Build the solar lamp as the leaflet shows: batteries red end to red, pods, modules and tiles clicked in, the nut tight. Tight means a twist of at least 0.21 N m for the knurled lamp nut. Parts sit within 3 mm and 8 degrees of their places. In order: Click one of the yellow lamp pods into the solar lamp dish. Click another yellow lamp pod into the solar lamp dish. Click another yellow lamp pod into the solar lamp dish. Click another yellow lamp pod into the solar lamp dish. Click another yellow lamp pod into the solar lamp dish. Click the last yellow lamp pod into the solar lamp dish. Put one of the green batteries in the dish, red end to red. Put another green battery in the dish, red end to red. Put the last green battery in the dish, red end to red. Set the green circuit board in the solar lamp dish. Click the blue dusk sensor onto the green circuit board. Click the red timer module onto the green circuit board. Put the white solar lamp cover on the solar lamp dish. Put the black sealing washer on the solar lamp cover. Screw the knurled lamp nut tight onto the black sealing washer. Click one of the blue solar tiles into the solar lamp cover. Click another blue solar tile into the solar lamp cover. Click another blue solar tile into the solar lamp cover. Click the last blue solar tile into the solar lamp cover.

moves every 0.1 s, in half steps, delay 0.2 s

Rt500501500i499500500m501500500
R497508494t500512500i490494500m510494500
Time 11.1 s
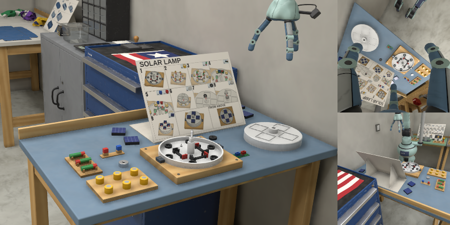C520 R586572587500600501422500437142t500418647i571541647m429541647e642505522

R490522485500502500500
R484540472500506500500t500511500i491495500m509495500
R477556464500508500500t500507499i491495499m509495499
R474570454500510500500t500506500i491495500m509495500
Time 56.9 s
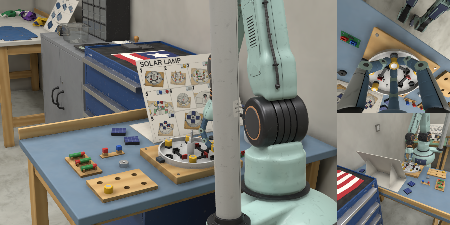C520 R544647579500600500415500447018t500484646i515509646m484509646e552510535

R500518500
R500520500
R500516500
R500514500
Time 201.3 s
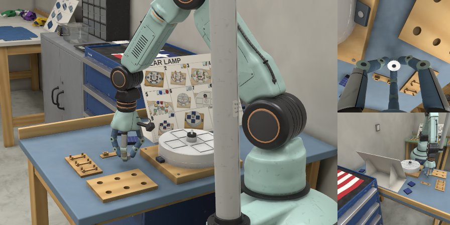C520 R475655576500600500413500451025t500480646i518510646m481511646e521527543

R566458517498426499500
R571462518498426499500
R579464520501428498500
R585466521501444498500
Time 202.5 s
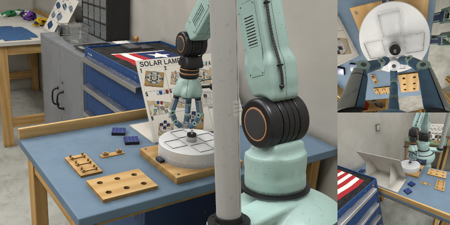C520 R520633587499600500486500401025t500480646i518510646m481511646e549510532

R506504501
hold
hold
Rm510493495
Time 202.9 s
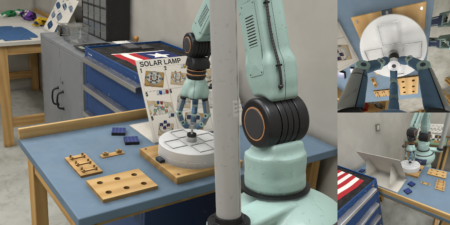C520 R525634588499600500486500401025t500480646i518510646m481511646e550510532

R500506500
R500510500
R500510500
R500510500
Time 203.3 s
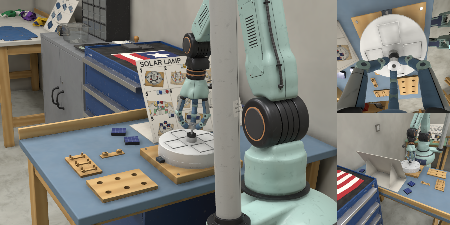C520 R525634588500600500486500401025t500480646i518510646m481510646e550510533

R500508500
R500508500
R500508500
R500506500
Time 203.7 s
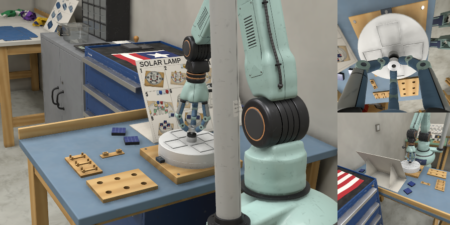C520 R525636588500600500486500401025t500480646i518510646m481510646e549511534

hold
R500500500
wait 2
R500500500500546500500t500510496i488495495m514493494
R500500500500594500500t500514493i483492491m518490490
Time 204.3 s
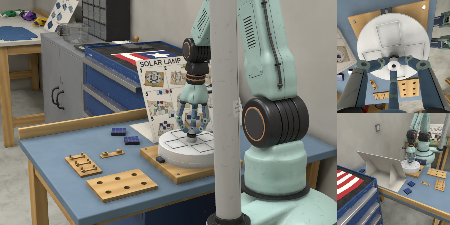C520 R525637588500600500486500401025t500480646i518510646m481510646e549511535

R500500500499612497500i482492491m519489490
R500500500498614499500t500514494
R500500500500612500500m518488490
R500500500501612498500
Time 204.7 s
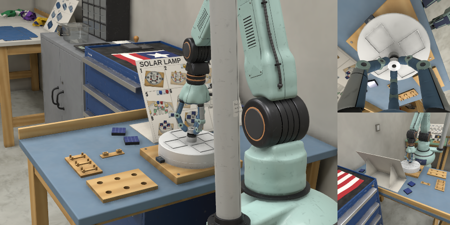C520 R526637588500600500445500417024t500481646i518509646m482511646e549511535

R500500500501614498500
R499500502500612500500i481492491
R499500502500612500500
R499500502500614500500
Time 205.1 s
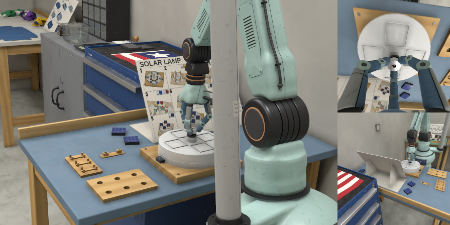C520 R526638588500600500400500498024t500482646i518509646m482511646e549511535

R499500502500614500500i480493490
R501500503500612500500
R501500503500614500500
R501500503500614500500
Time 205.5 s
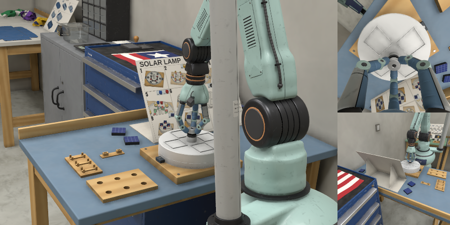C520 R525638588500600500431500573024t500481646i518509646m482511646e549511535

R501500503500614500500
R501500503500612500500
R503500502501614498500
R503500502501614498500
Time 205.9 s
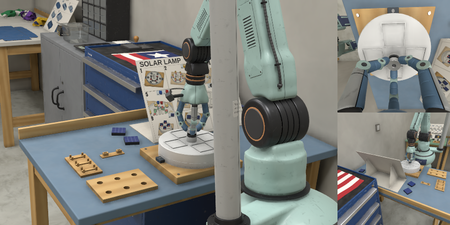C520 R525638588500600500510500600024t500481646i518509646m482511646e549511535

R502500501500612500500
R503500502500614500500
R503500502500612500500
R502500501499614497500
